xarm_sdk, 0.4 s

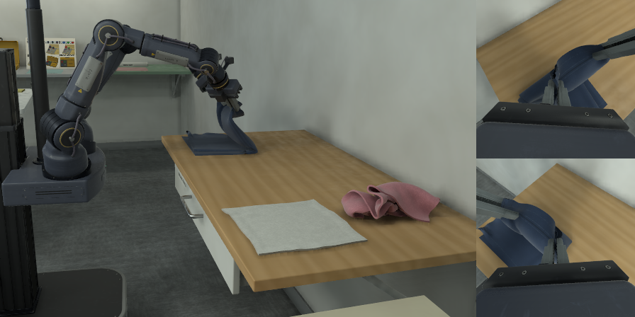R 639 -145 1040, 50 43 -75, 73 -68 10, 5. L 628 -24 1040, 57 -34 -75, -60 -80 -10, 6. Base. Camera 272 -1818 1354, 22 94 -28, 98 -22 3
right.set_servo_cartesian([639.1, -145.0, 1040.5, 172.7, -40.9, 51.6])
right.set_gripper_position(41)
left.set_servo_cartesian([628.2, -23.9, 1039.8, -172.7, -40.7, -41.7])
left.set_gripper_position(48)
base.move(0.0, 0.0, 0.0)

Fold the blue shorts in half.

right.set_servo_cartesian([636.9, -144.7, 1042.3, 172.4, -41.0, 51.7])
right.set_gripper_position(38)
left.set_servo_cartesian([625.7, -23.9, 1041.8, -172.5, -40.8, -41.8])
left.set_gripper_position(37)
